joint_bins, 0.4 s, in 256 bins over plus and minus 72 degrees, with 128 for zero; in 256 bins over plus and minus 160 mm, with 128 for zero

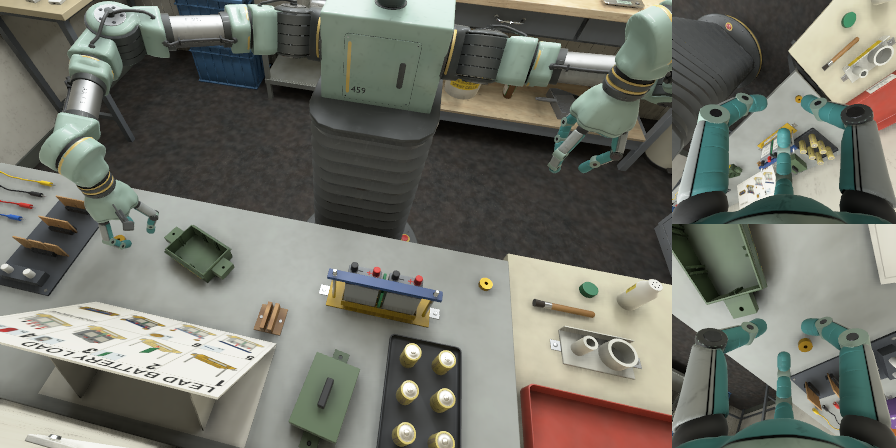R joints 109 60 -124 81 -103 90 -125, 510 -469 91, 0 1 -100, 42 -91 -1, 46, tips 0 -31 147, 27 15 146, -27 15 147. L joints 120 79 -80 126 -131 160 59, 286 388 300, 0 0 -100, 26 96 0, 46, tips 0 31 146, 26 -15 146, -27 -16 146. Torso joints 367. Base. Camera 859 58 776, -56 -11 -82, -22 98 2

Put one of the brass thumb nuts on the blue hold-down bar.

120 130 128 107 133 124 120 83 128 128 128 128 128 128 128 128 128 128 128 128 128 128 128 128 82 128 128 128 128 128 128 128 128 128 128 128 128 128
